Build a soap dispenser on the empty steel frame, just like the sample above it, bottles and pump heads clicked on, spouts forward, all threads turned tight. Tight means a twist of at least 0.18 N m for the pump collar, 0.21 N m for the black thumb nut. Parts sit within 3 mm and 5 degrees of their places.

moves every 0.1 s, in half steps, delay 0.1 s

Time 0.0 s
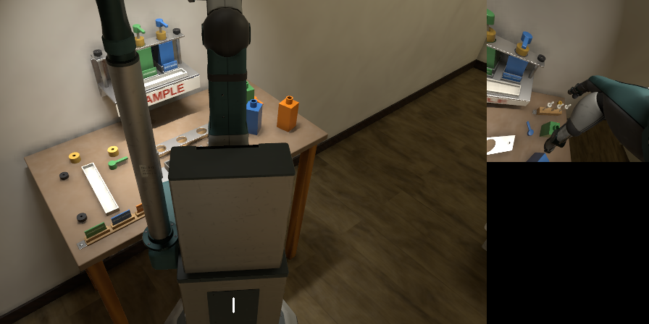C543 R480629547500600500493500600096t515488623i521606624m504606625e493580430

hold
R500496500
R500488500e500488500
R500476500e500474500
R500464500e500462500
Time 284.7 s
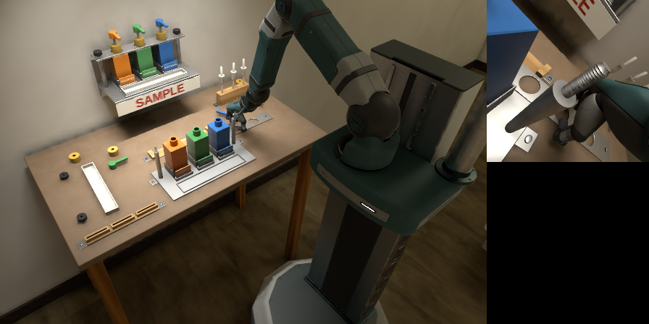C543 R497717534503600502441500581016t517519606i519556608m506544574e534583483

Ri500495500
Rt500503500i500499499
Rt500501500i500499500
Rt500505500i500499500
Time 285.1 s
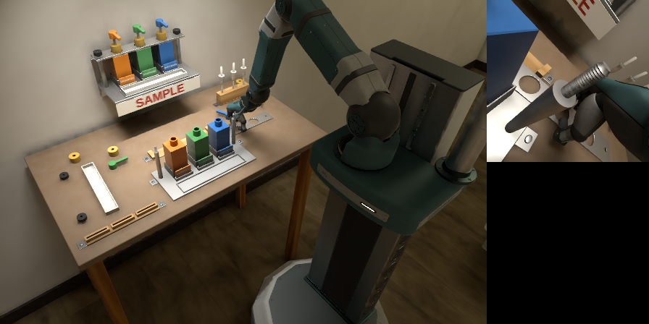C543 R497717534503600502441500581012t517521607i519552607m506544574e534583483

Rt500505500
Rt501505500
Rt501505500
Rt501505500
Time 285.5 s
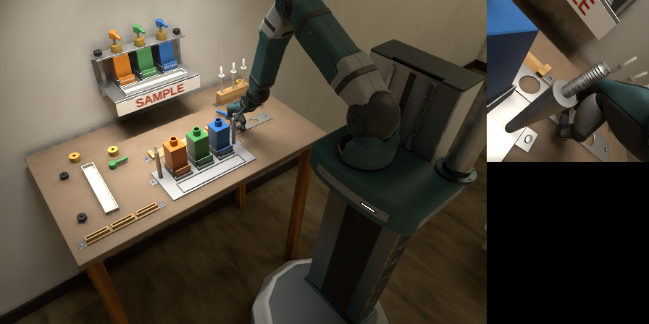C543 R497717534503600502441500581006t517526607i519551608m506544574e534583483

Rt500505500
Rt500505500
Rt500505500
Rt500493500i498518500
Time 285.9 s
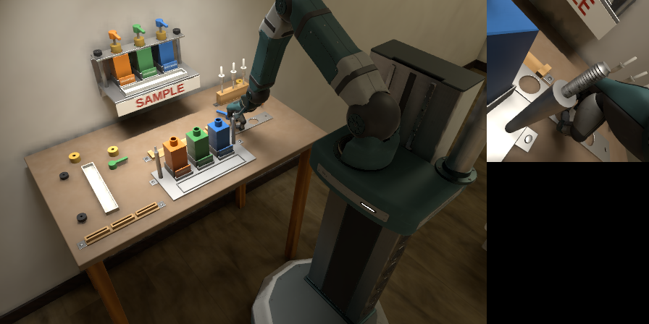C543 R497717534503600502441500581000t518533607i519551608m506544574e534583483

Rt498481502i497527502
Rt496479507i497528507
Rt497485506i498517506
hold
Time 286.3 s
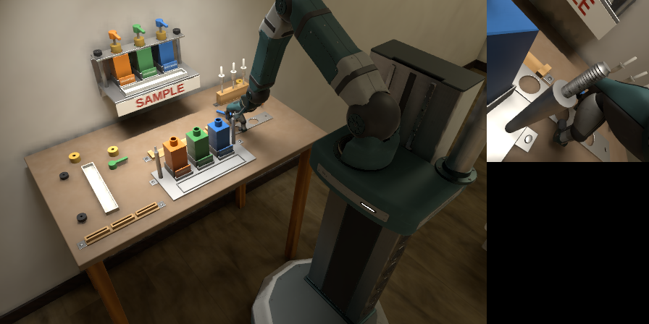C543 R497717534503600502441500581031t515515611i516579613m506544574e534583483

hold
hold
Rt501500500
Rt501500500
hold
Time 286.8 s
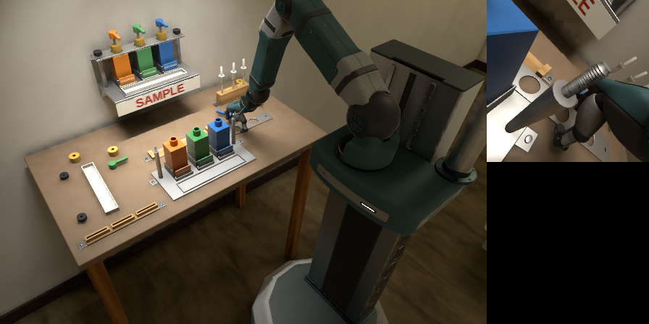C543 R497717534503600502441500581037t515511614i515583615m506544574e534583483

hold
R500504500t500501500i500499500
R500508500t500505499i500495499m500500499
R500508500t500501500i500499500m499500500
R500508500t500504499i500496499m500500499
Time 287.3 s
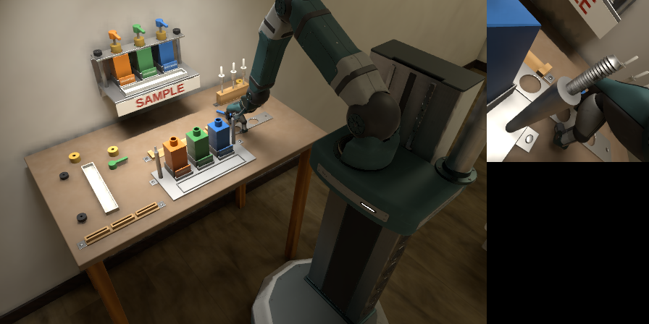C543 R497718534503600502441500581034t515513613i515580614m506544574e534583484

Rt500506499i500494499m500500497
Rt501508499i501492499
Ri501495499m500500497
Rt500496500i500505500m500500503
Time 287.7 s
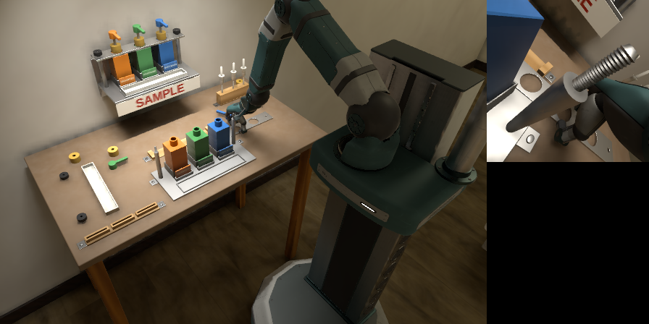C543 R497719534503600502441500581027t515518613i516576614m506544571e533584484

Rt500499499i500501499m500500502
R499504498t500503498i500497498m500500498
R499506498t500497498i500503498m500500501
R500504500
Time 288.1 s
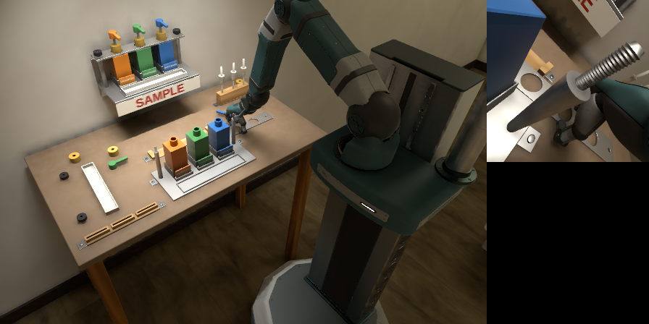C543 R497719534503600502441500581028t516517611i516576612m506544571e533585484

R500504500t499495499i499505499
Rt499498500
Rm500500501
hold
Ri500499500
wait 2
R500502500503500501500
